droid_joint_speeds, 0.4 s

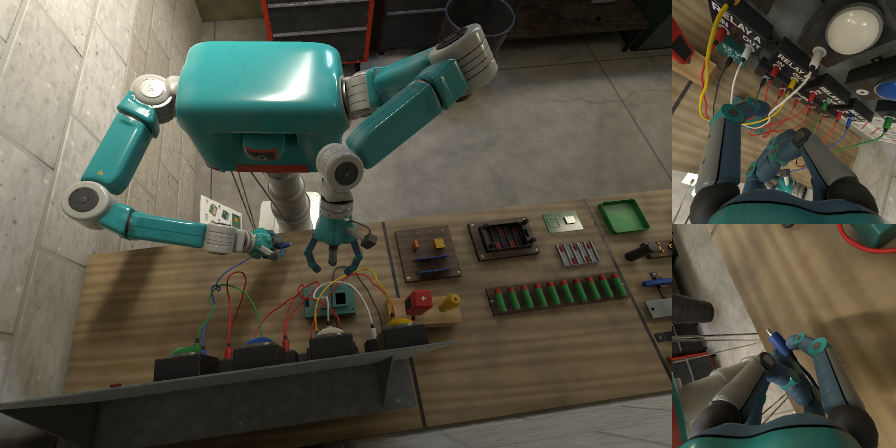R joints 82 37 -85 105 -75 45 -30, 351 37 919, -22 57 -79, 18 -77 -61, 0, tips 0 22 80, 12 0 124, 0 -8 98, -10 0 122. L joints 144 63 -121 113 -80 53 67, 502 187 1191, 60 -5 -80, 79 -7 60, 0, tips 0 -22 80, 30 0 124, 0 8 98, -30 0 123. Torso joints 443. Base. Camera 712 187 1860, -42 1 -91, 0 100 1

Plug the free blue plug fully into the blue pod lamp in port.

[0.23, 0.18, -0.27, 0.38, -0.63, -0.38, 1.25, 1.00, 0.000, 0.000, 0.000, 0.000, 0.000, 0.000, 0.000, 0.000, 0.000, 0.000, 0.000, 0.000, 0.00, 0.00, 0.00, 0.00, 0.00, 0.00, 0.00, 1.00, 0.000, 0.000, 0.000, 0.000, 0.000, 0.000, 0.000, 0.000, 0.000, 0.000, 0.000, 0.000, 0.002, 0.000, 0.000, 0.000]
